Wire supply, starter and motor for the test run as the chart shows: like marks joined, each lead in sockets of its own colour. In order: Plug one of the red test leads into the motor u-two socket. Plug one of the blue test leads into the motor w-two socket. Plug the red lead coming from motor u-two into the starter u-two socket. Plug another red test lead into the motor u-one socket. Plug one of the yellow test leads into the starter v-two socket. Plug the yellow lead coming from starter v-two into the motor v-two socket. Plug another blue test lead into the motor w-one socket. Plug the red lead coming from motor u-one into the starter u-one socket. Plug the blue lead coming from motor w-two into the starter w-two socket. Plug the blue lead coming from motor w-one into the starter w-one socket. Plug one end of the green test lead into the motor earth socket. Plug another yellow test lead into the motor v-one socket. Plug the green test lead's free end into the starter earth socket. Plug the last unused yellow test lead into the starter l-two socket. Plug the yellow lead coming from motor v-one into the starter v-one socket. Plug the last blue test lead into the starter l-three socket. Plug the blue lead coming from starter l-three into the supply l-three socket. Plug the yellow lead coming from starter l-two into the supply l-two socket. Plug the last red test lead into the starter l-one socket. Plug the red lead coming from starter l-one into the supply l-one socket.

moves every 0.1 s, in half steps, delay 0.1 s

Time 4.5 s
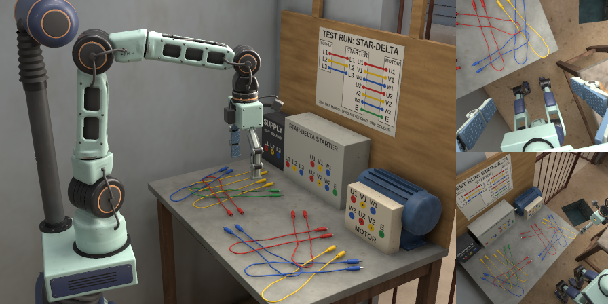C523 R508650572500600500532500405138e422571560

hold
R503500500
R509504503500500497500
R520510505499500496500
R533518507498500493500
R547526509498500490500
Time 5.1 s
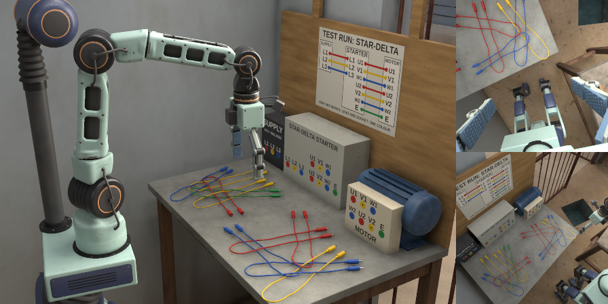C523 R511651573502600499532499405138e424571563

R558534509498498487500e529504519
R567542509500498486500e537506516
R571550507503500486500e543510514
R575556509503500486500e548512511
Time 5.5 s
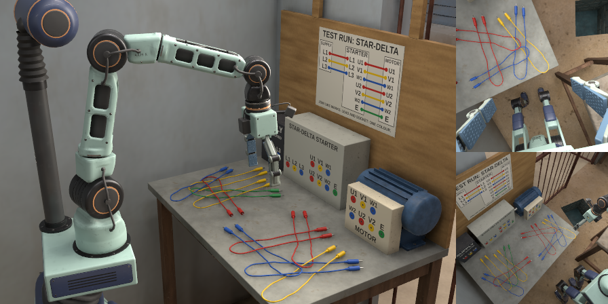C523 R524659575511599499533495406138e433573568

R576560505504500484500e552514503
R574562502507500484500e552514498
R566560500508500486500e551516491
R562556499510502487500e548516485
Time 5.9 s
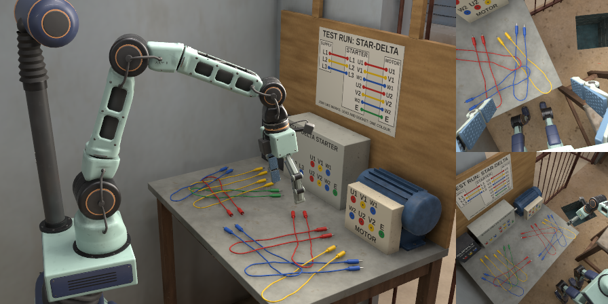C523 R538671576519598501532495405138e442575568

R555550495510504487500e542516480
R544540495508502489500e534514480
R534530497508502491500e525510483
R524518498506502494500e517506486
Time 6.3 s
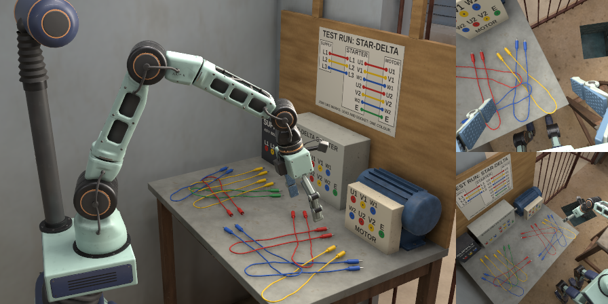C523 R550682575526596507530498405138e452579565

R513510498
hold
R501500501501500499500
hold
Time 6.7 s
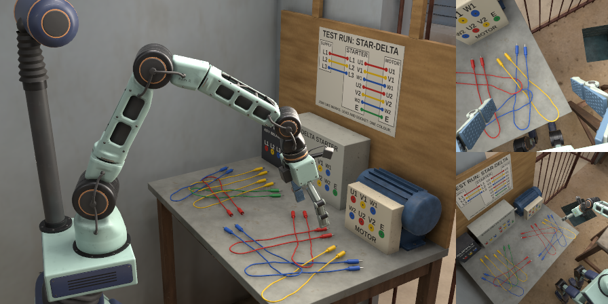C523 R554685575529595509530500404138e455580563

hold
hold
B501503500
B503508500
B504514500
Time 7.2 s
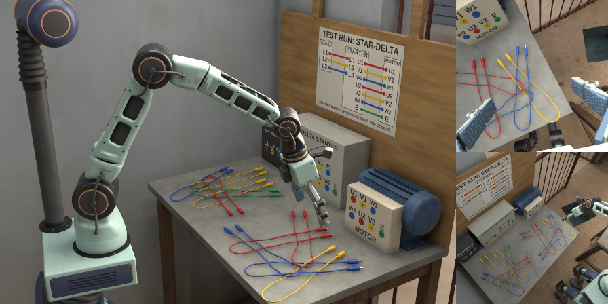C523 R554685575529595509530500404138e455580563

B506519500
B507523500
B509527500
B510530500
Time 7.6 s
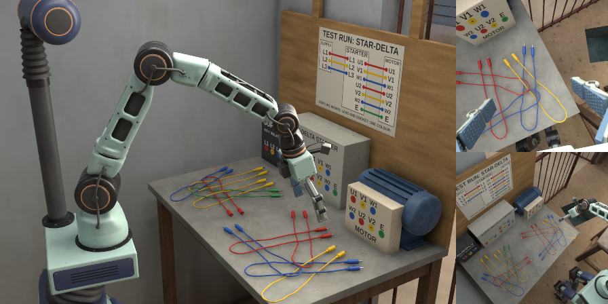C523 R553685584529595509530500404138e454580574

B511533500
B511535500
B511537500
B511536500
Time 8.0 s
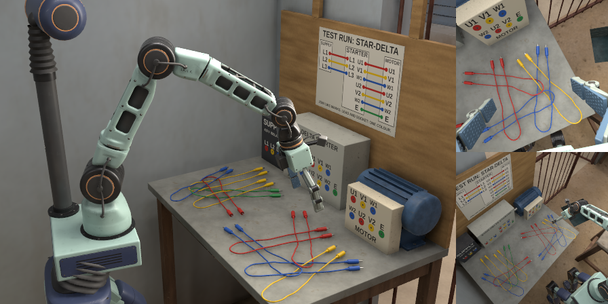C523 R553685600529595509530500404138e454580590

B511536500
B511535500
B511533500
B510530500
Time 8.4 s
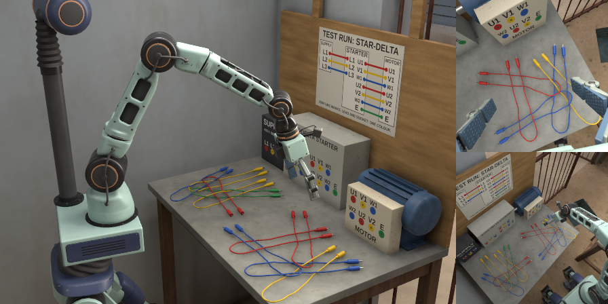C523 R553685614529595509530500404138e454580603

B509527500
B507523500
B506518500
B504513500
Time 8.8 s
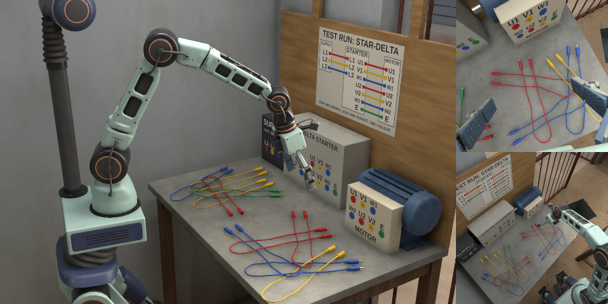C523 R553685627529595509530500404138e453580615

B502508500
hold
hold
hold
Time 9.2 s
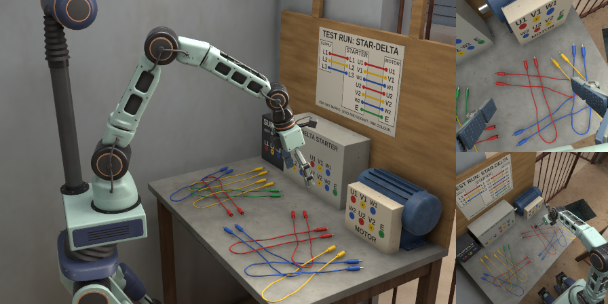C523 R552685631529595509530500404138e453580620

R500504500
R499512501e500514500
R500526500e500528500
R500538500e500538500
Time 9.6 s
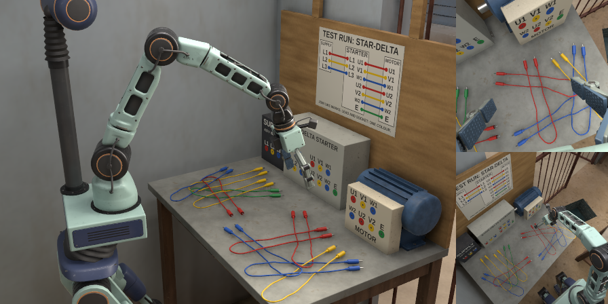C523 R552687631529595509530500404138e453583619

R500550500e503542500
R500552500e504544501
R500546500e503542500
R500540500e500540500
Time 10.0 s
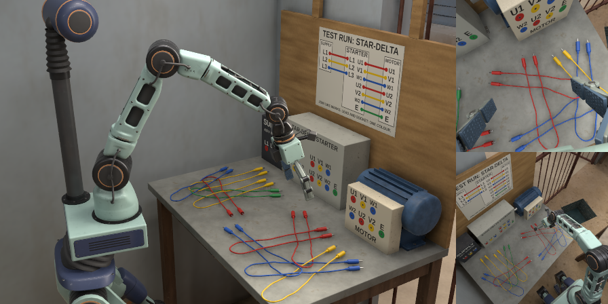C523 R552697631529595509530500404138e454592619

R500538500e500540500
R500540500e500540500
R500538500e500540500
R500540500e500540500
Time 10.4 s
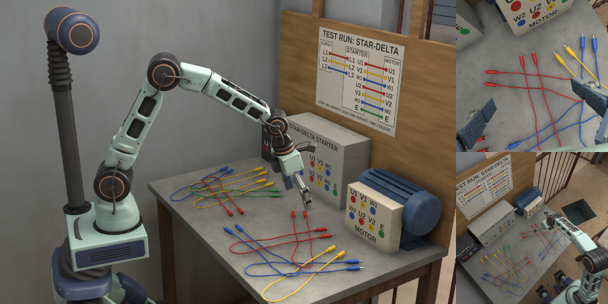C523 R552705631529595509530500404138e454599619

R500538500e500540500
R500538500e500540500
R500536500e500540500
R500530500e497538500
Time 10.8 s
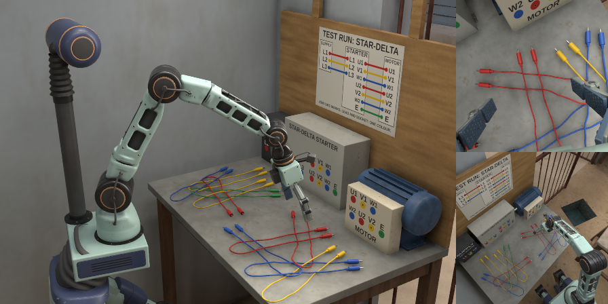C523 R552715631529595509530500404138e454610619

R500520500e494528500
R500506500
hold
hold
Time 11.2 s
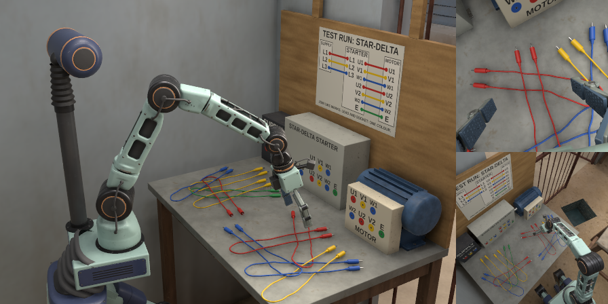C523 R552718631529595509530500404138e453613619

hold
hold
R514498503500500497460
R530496504501500493460
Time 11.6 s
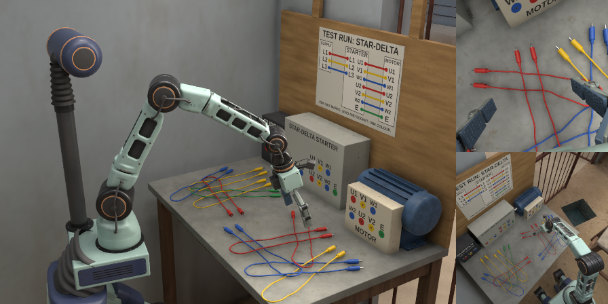C523 R553718631530595509530500404136e454613619

R550504506504500487460
R564514509505500483460
R569522509507500482460
R565526508507500482460
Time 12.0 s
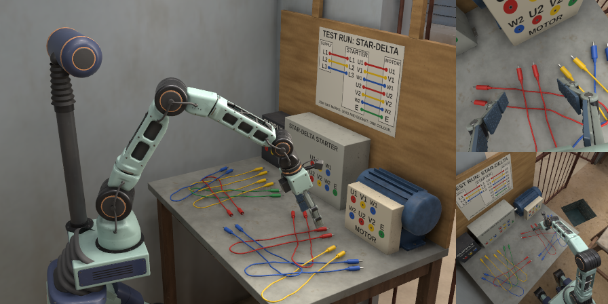C523 R564719633538592512530500405092e458616619

R548524505504500484460
R528520505503500489460
R513512501503500491473
hold
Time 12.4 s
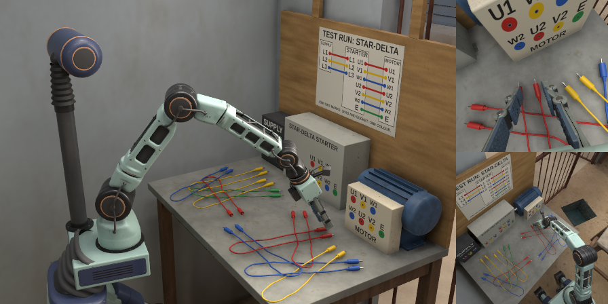C523 R573724634547587515530500405034e464620618

R500500500500500500500
hold
hold
hold
hold
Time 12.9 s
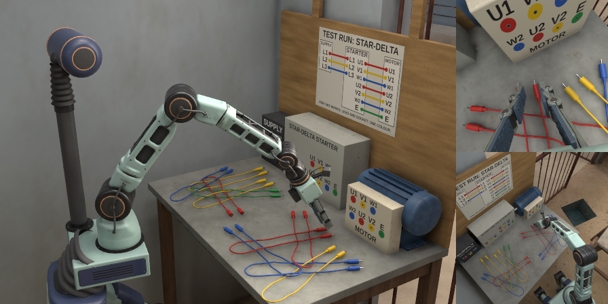C523 R574724634548587515530500405029e465620617

R499502501
hold
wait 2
R499520496
R497538489500500503500
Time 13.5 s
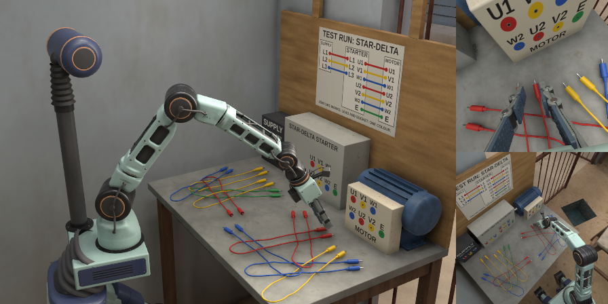C523 R573724634548587515530500405029e464620617

R498542490
R501532496
R500526500
R500518500
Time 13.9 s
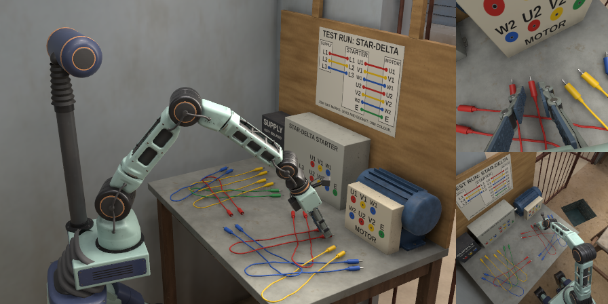C523 R573732632546587515530500405029e468623616

R500510500
hold
hold
R497504500500500500472
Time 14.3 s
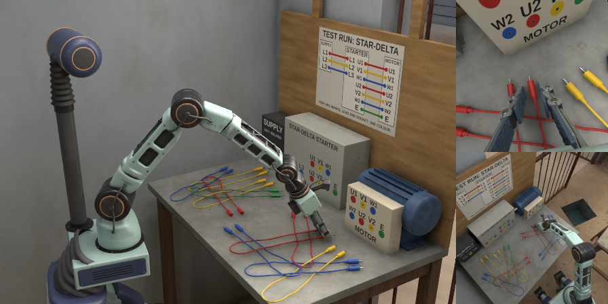C523 R573734632547587515530500405029e469623616

hold
hold
hold
hold
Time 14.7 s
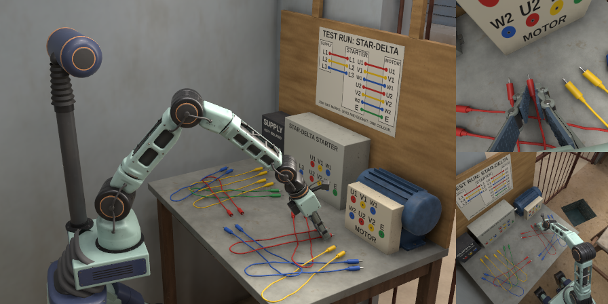C523 R573735632547587515530500405013e469623616

hold
R501498501
R501482501
R506464497500498500500
